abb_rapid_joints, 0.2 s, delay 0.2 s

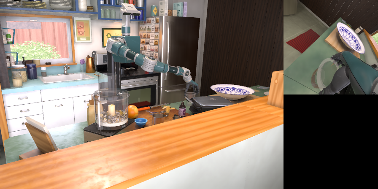R joints 69 -6 -94 56 81 -40 -12, 550 263 106, 0 1 -100, 32 95 0, 96, tips 15 -16 121, 22 102 125, 4 95 126, -12 92 122, -28 93 108. Torso joints 915. Base. Camera 1339 -1436 612, -59 76 -27, 79 61 1
MoveAbsJ [69.3,-5.6,-94.3,55.6,81.3,-40.0,-11.7], vmax, fine, tool0;
g_MoveTo 96.0;
Set_thumb [15.4,-15.7,121.3];
Set_index [21.7,102.3,125.3];
Set_middle [4.1,95.1,126.2];
Set_ring [-12.5,92.4,121.6];
Set_little [-27.6,93.1,107.6];
Set_torso [915.4];
Set_base [0.0,0.0,0.0];

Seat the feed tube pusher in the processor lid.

MoveAbsJ [74.1,-3.2,-92.8,62.2,80.8,-43.7,-6.5], vmax, fine, tool0;
g_MoveTo 84.3;
Set_thumb [13.7,-5.3,123.2];
Set_index [20.3,89.3,128.1];
Set_middle [5.1,83.5,125.6];
Set_ring [-12.5,92.7,121.6];
Set_little [-27.6,93.7,107.5];
